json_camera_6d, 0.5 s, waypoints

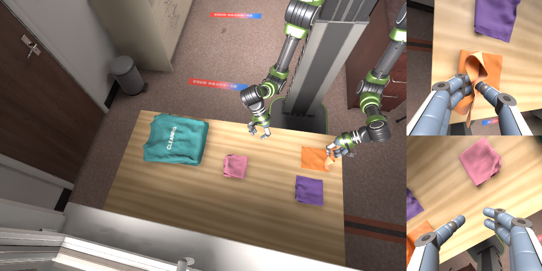R 277 -6 1169, 7 61 79, -73 -51 46, 32, tips 0 -25 145, 12 24 146, -12 24 146. L 641 91 1169, -19 56 80, -97 -25 -5, 0, tips 0 5 147, 12 -7 147, -12 -6 148. Base. Camera 2022, -11 -44 -89
{"right": {"position": [0.277, -0.006, 1.169], "rotation": [-0.684, 0.602, -0.411, -0.726, -0.510, 0.461], "gripper": 0.032, "thumb": [0.000, -0.025, 0.145], "index": [0.012, 0.024, 0.146], "middle": [-0.012, 0.024, 0.146]}, "left": {"position": [0.641, 0.091, 1.169], "rotation": [-0.171, 0.787, -0.593, -0.966, -0.251, -0.055], "gripper": 0.000, "thumb": [0.000, 0.005, 0.147], "index": [0.012, -0.007, 0.147], "middle": [-0.012, -0.006, 0.148]}, "base": [0.000, 0.000, 0.000]}

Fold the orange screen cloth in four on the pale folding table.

{"right": {"position": [0.277, -0.006, 1.169], "rotation": [-0.684, 0.602, -0.411, -0.726, -0.510, 0.461], "gripper": 0.032, "thumb": [0.000, -0.025, 0.145], "index": [0.012, 0.024, 0.146], "middle": [-0.012, 0.024, 0.146]}, "left": {"position": [0.601, 0.091, 1.190], "rotation": [-0.215, 0.797, -0.564, -0.975, -0.140, 0.174], "gripper": 0.000, "thumb": [0.000, -0.014, 0.136], "index": [0.012, 0.007, 0.141], "middle": [-0.012, 0.010, 0.140]}, "base": [0.000, 0.000, 0.000]}
